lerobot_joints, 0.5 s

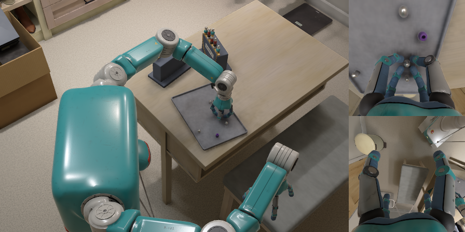R joints 97 46 -71 77 -78 99 142, 528 -178 301, 0 0 -100, 0 100 0, 126, tips 0 -73 123, 72 0 123, 0 72 123, -72 0 123. L joints 61 63 -75 87 -96 71 102, 488 370 20, 0 -1 -100, 40 92 -1, 21, tips 0 17 123, 17 0 123, 0 -17 123, -18 0 123. Torso joints 452. Base. Camera 173 -791 1514, 6 61 -79, 100 -8 1
{"right_j1.pos": 97.3, "right_j2.pos": 46.1, "right_j3.pos": -71.5, "right_j4.pos": 76.5, "right_j5.pos": -78.3, "right_j6.pos": 98.8, "right_j7.pos": 141.9, "right_grip.pos": 100, "right_thumb_x.pos": 0.0, "right_thumb_y.pos": -72.6, "right_thumb_z.pos": 123.2, "right_index_x.pos": 72.4, "right_index_y.pos": 0.0, "right_index_z.pos": 123.3, "right_middle_x.pos": 0.0, "right_middle_y.pos": 72.4, "right_middle_z.pos": 123.3, "right_ring_x.pos": -72.4, "right_ring_y.pos": 0.0, "right_ring_z.pos": 123.3, "left_j1.pos": 60.8, "left_j2.pos": 63.3, "left_j3.pos": -74.9, "left_j4.pos": 86.5, "left_j5.pos": -95.9, "left_j6.pos": 70.7, "left_j7.pos": 102.3, "left_grip.pos": 17, "left_thumb_x.pos": 0.0, "left_thumb_y.pos": 17.4, "left_thumb_z.pos": 122.9, "left_index_x.pos": 17.3, "left_index_y.pos": 0.0, "left_index_z.pos": 123.3, "left_middle_x.pos": 0.0, "left_middle_y.pos": -17.2, "left_middle_z.pos": 123.1, "left_ring_x.pos": -17.7, "left_ring_y.pos": 0.0, "left_ring_z.pos": 122.8, "t1.pos": 452.1, "forward.pos": 0.0, "left.pos": 0.0, "turn_left.pos": 0.0}

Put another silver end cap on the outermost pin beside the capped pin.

{"right_j1.pos": 97.3, "right_j2.pos": 46.1, "right_j3.pos": -71.5, "right_j4.pos": 76.5, "right_j5.pos": -78.3, "right_j6.pos": 98.8, "right_j7.pos": 141.9, "right_grip.pos": 100, "right_thumb_x.pos": 0.0, "right_thumb_y.pos": -72.5, "right_thumb_z.pos": 123.2, "right_index_x.pos": 72.3, "right_index_y.pos": 0.0, "right_index_z.pos": 123.3, "right_middle_x.pos": 0.0, "right_middle_y.pos": 72.3, "right_middle_z.pos": 123.3, "right_ring_x.pos": -72.3, "right_ring_y.pos": 0.0, "right_ring_z.pos": 123.3, "left_j1.pos": 60.7, "left_j2.pos": 63.2, "left_j3.pos": -74.9, "left_j4.pos": 86.4, "left_j5.pos": -96.0, "left_j6.pos": 70.6, "left_j7.pos": 102.2, "left_grip.pos": 4, "left_thumb_x.pos": 0.0, "left_thumb_y.pos": 9.5, "left_thumb_z.pos": 123.0, "left_index_x.pos": 7.7, "left_index_y.pos": 0.0, "left_index_z.pos": 123.5, "left_middle_x.pos": 0.0, "left_middle_y.pos": -8.8, "left_middle_z.pos": 123.3, "left_ring_x.pos": -9.8, "left_ring_y.pos": 0.0, "left_ring_z.pos": 123.0, "t1.pos": 452.1, "forward.pos": 0.2, "left.pos": 0.0, "turn_left.pos": 0.0}
